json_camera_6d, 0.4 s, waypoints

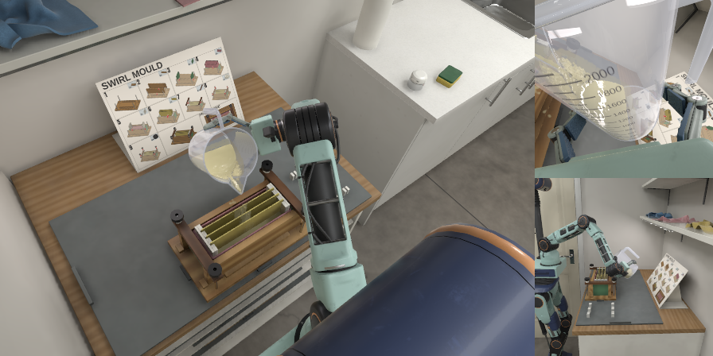R -149 -76 1101, -96 29 7, -29 -91 -30, 128. Base. Camera 1052, 8 -57 -82
{"arm": {"position": [-0.149, -0.076, 1.101], "rotation": [0.021, 0.306, -0.952, -0.293, -0.908, -0.299], "gripper": 0.128}, "base": [0.000, 0.000, 0.000]}

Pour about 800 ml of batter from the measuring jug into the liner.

{"arm": {"position": [-0.137, -0.084, 1.112], "rotation": [-0.128, 0.075, -0.989, -0.309, -0.951, -0.032], "gripper": 0.119}, "base": [0.000, 0.000, 0.000]}
